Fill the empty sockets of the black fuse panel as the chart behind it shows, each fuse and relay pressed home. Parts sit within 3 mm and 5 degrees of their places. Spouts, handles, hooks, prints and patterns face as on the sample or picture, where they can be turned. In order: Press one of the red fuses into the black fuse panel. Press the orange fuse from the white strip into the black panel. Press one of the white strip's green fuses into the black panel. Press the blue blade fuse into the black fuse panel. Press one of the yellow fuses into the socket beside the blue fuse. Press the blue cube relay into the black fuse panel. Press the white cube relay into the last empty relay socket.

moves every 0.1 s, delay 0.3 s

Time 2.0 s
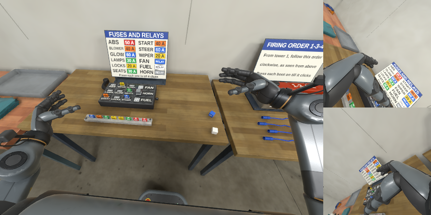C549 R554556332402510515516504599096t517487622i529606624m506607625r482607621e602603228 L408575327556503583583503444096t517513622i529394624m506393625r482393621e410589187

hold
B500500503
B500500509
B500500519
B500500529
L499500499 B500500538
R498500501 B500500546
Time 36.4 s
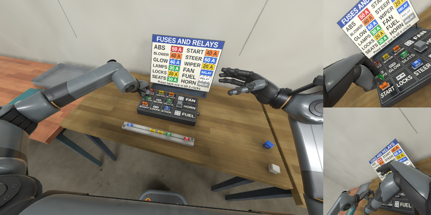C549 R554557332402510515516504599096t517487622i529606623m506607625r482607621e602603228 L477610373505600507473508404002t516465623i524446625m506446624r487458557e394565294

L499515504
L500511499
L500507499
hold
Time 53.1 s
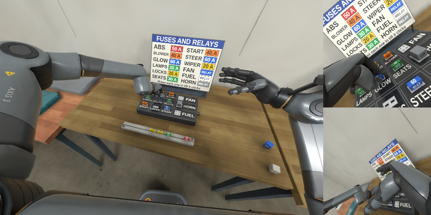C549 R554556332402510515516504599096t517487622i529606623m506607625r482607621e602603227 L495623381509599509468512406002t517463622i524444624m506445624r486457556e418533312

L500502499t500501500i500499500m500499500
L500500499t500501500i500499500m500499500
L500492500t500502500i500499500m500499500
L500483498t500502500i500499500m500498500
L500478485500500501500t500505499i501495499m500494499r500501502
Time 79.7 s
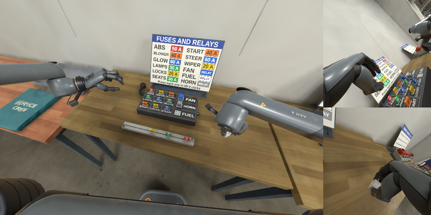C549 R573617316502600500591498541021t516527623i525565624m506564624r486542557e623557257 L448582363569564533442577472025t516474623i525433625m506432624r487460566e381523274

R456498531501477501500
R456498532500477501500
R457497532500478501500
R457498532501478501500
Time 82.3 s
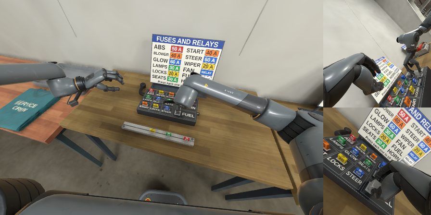C549 R521621355500600501519499598021t516527623i525565624m506564624r486542557e597568290 L448582363569564533442577473025t516474623i525433625m506432624r487460566e381523274

hold
R501507500
R501511500
R501514500
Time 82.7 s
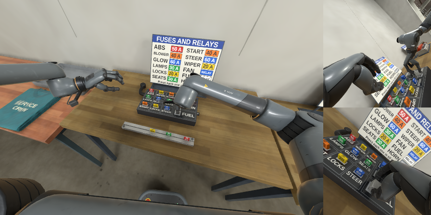C549 R521622355500600501519499598021t516527623i525565624m506564624r486542557e597568291 L448582363569564533442577473025t516474623i525433625m506432624r487460566e381523274

R501516500
R501518500
R501520500
R501519500
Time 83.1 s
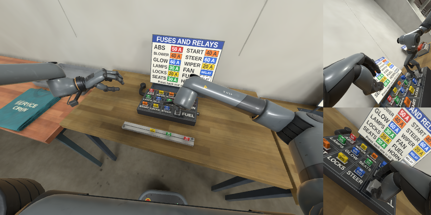C549 R521623355500600502519498598021t516527623i525565624m506564624r486542557e597568291 L448582363569564533442577473025t516474623i525433625m506432624r487460566e381523275

R501515499
R501512500
R501507500
R501502500
R501499500
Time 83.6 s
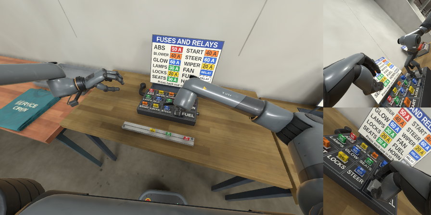C549 R521624356500600502519498598021t516527623i525565624m506563624r486542557e597569291 L448582363569564533442577473025t516474623i525433625m506432624r487460566e381523275

R501498500
hold
hold
R500500500t502521493i499491497m500489496
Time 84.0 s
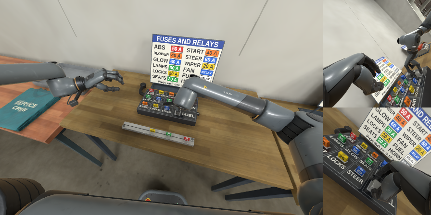C549 R521624354500600501519499598021t516527623i525565624m506563624r486542557e597568290 L448582363569564533442577472025t516474623i525433625m506432624r487460566e381523274

R500502500t499500500i500499500m500499500
Rt500499500i500501500m500501500
R500501499t500499500i500502500m500502500
R500494499t500499500i500502500m500502500
R501483499t500498500i500502500m500502500
R507471500502502499500t500492500i501509500m500509500r500499503
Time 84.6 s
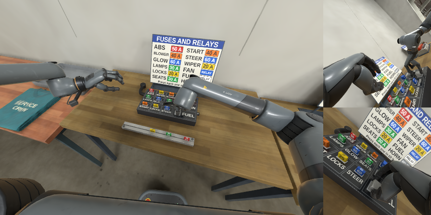C549 R521624355500600501519499598025t516524623i525566624m506565624r486542557e597568290 L448582363569564533442577473025t516474623i525433625m506432624r487460566e381523274

R515463499504504498500t501489500i501513500m500513500r500499505e511486496
R529462498509507497500t501492500i501510500r500499505
R542466497512510495500m500506500r500499506
R549467497514512494500t500499500r500499505
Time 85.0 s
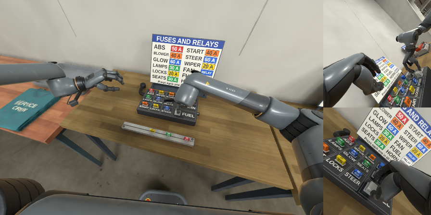C549 R521619354500600501520499598029t516523623i525568624m506567624r487542557e598565290 L448582363569564533442577472025t516474623i525433625m506432624r487460566e381523274

R549468497514513493500
R549468497514513493500
R547469498514512493500
R542473498512510494500
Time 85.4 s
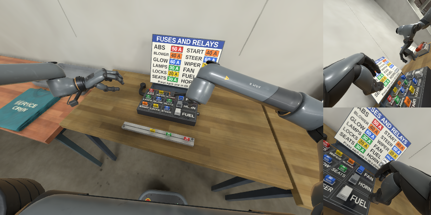C549 R536603354507599516531483594049t517514623i527580624m506580624r487541564e608557283 L448582363569564533442577473025t516474623i525433625m506432624r487460566e381523274

R536477498510509495500
R526483499508507496500
R517489499505505497500
R508495500
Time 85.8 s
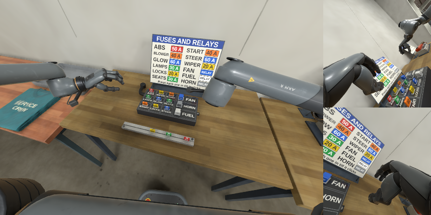C549 R559588354522591535545459579050t517513623i527580624m506580624r487540566e616548273 L448582363569564533442577473025t516474623i525433625m506432624r487460566e381523274

R502498500501501500500
hold
hold
hold
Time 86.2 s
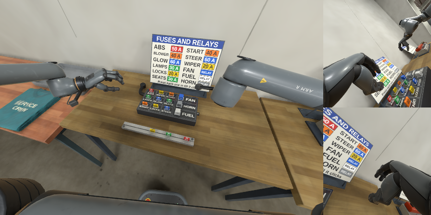C549 R568582353528587541549450572050t517513623i527580624m506580624r487540566e619544269 L448582363569564533442577473025t516474623i525433625m506432624r487460566e381523274

hold
hold
hold
hold
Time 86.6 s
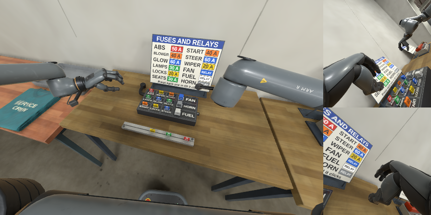C549 R568582353528587541550450571050t517513623i527580624m506580624r487540566e619544269 L448582363569564533442577473025t516474623i525433625m506432624r487460566e381523274

hold
hold
hold
hold
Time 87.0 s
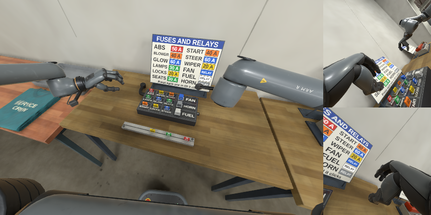C549 R568582353528587541550450571050t517513623i527580624m506580624r487540566e619544269 L448582363569564533442577472025t516474623i525433625m506432624r487460566e381523274

done
